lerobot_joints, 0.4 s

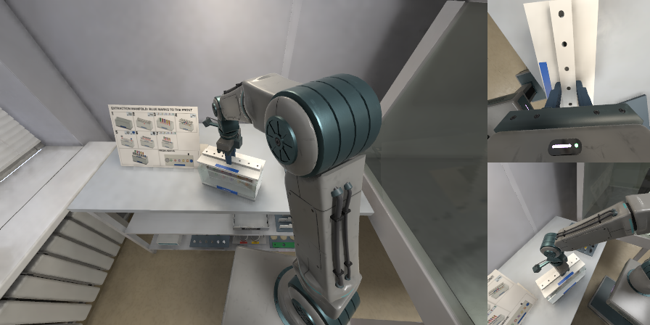R joints -47 19 -12 101 4 61 135, 441 294 168, 1 0 -100, 98 -19 1, 28. Torso joints 480. Base. Camera 2 165 640, 67 12 -74, 17 -98 0
{"j1.pos": -47.1, "j2.pos": 18.8, "j3.pos": -11.6, "j4.pos": 100.6, "j5.pos": 4.0, "j6.pos": 60.8, "j7.pos": 135.3, "grip.pos": 25, "t1.pos": 480.0, "forward.pos": 0.0, "left.pos": 0.0, "turn_left.pos": 0.0}

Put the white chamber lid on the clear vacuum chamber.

{"j1.pos": -48.2, "j2.pos": 18.2, "j3.pos": -11.2, "j4.pos": 103.2, "j5.pos": 3.9, "j6.pos": 58.9, "j7.pos": 136.6, "grip.pos": 0, "t1.pos": 480.1, "forward.pos": 0.0, "left.pos": 0.0, "turn_left.pos": 0.0}
